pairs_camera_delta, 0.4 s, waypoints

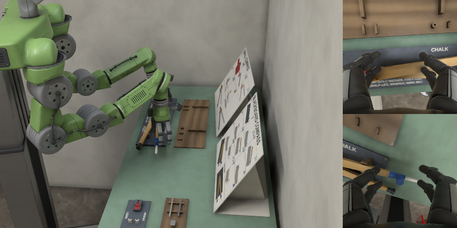R -41 90 1744, 1 86 51, 28 48 -83, 81, tips 18 -48 147, 18 48 147, -18 48 146, -18 -48 146. L -32 -46 2007, 33 86 40, -21 48 -85, 80, tips 19 48 146, 18 -48 147, -18 -51 147, -18 58 146. Base. Camera 1035, -4 -86 -51

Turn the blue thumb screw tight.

R: position x=+0 y=-33 z=-33 rotation rx=+7.1 ry=-3.5 rz=-7.8 grip=-1 thumb thumb_x=+0 thumb_y=+0 thumb_z=+0 index index_x=+0 index_y=+0 index_z=+0 middle middle_x=+0 middle_y=+0 middle_z=+0 ring ring_x=+0 ring_y=+0 ring_z=+0 | L: position x=-8 y=-58 z=-17 rotation rx=+5.7 ry=-1.9 rz=+0.3 thumb thumb_x=+0 thumb_y=-1 thumb_z=+0 index index_x=+0 index_y=-1 index_z=+0 middle middle_x=+0 middle_y=+3 middle_z=+0 ring ring_x=+0 ring_y=-7 ring_z=+1 | base forward=+0 left=+0 turn_left=+0.0
